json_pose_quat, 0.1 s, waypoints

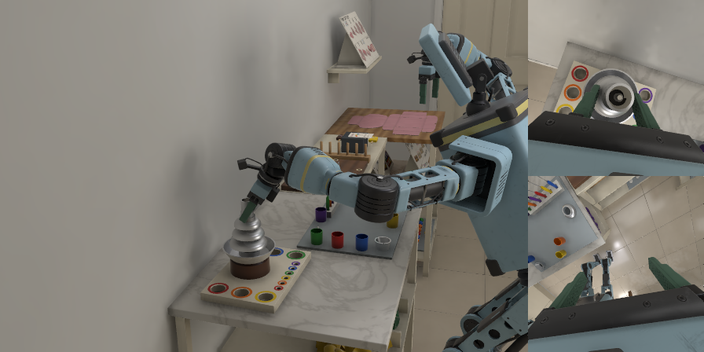R 387 -302 1196, 0 1 -100, 0 -100 -1, 110. L 585 560 1009, 48 18 -86, 35 -94 0, 57. Base. Camera -383 1779 1676, 56 -76 -34, -81 -58 -4
{"right": {"position": [0.387, -0.302, 1.196], "rotation": [0.003, -1.000, 0.000, 0.001], "gripper": 0.110}, "left": {"position": [0.585, 0.560, 1.009], "rotation": [0.046, -0.948, -0.172, -0.263], "gripper": 0.057}, "base": [0.000, 0.000, 0.000]}

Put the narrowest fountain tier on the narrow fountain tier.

{"right": {"position": [0.387, -0.301, 1.196], "rotation": [0.000, -1.000, 0.000, -0.001]}, "left": {"position": [0.542, 0.529, 1.016], "rotation": [0.051, -0.948, -0.170, -0.265]}, "base": [0.000, 0.000, 0.001]}
